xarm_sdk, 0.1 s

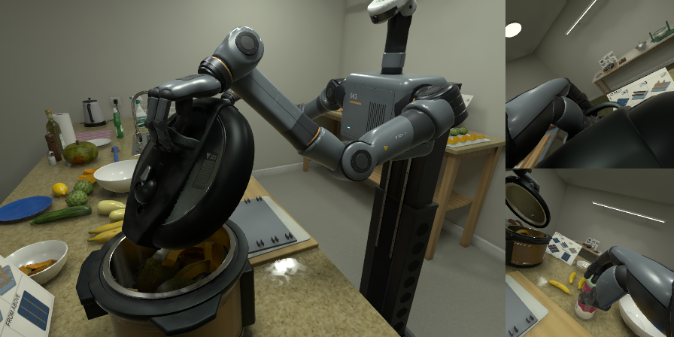R 558 -365 320, 27 46 -84, 85 30 44, 27, tips 17 25 124, 25 68 125, 6 68 125, -13 40 67. L 774 251 455, 35 15 -93, -86 -35 -38, 0, tips 17 -40 122, 24 -51 124, 6 -47 123, -13 -47 120. Base. Camera 778 748 598, -29 -87 -39, -94 33 -2
right.set_servo_cartesian([557.9, -365.2, 320.3, 152.4, -18.1, 118.7])
right.set_gripper_position(236)
right.move_thumb(17.2, 24.9, 124.0)
right.move_index(25.4, 68.0, 125.0)
right.move_middle(5.6, 68.2, 124.6)
right.move_ring(-13.1, 40.3, 66.7)
left.set_servo_cartesian([774.0, 251.0, 454.7, -157.9, 0.2, -67.6])
left.set_gripper_position(0)
left.move_thumb(16.7, -39.8, 121.6)
left.move_index(23.9, -51.3, 124.2)
left.move_middle(5.6, -46.9, 122.8)
left.move_ring(-12.6, -47.3, 119.5)
base.move(0.0, 0.0, 0.0)

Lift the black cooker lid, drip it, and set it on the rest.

right.set_servo_cartesian([555.9, -366.0, 321.1, 152.3, -18.1, 118.7])
right.set_gripper_position(238)
right.move_thumb(17.3, 24.9, 124.0)
right.move_index(25.5, 68.1, 125.0)
right.move_ring(-13.3, 40.2, 66.0)
left.set_servo_cartesian([770.0, 249.2, 460.8, -158.0, 0.2, -67.6])
left.move_thumb(19.4, -68.5, 107.7)
left.move_index(21.9, -30.4, 113.2)
left.move_middle(5.6, -40.5, 119.2)
left.move_ring(-12.6, -43.4, 117.7)
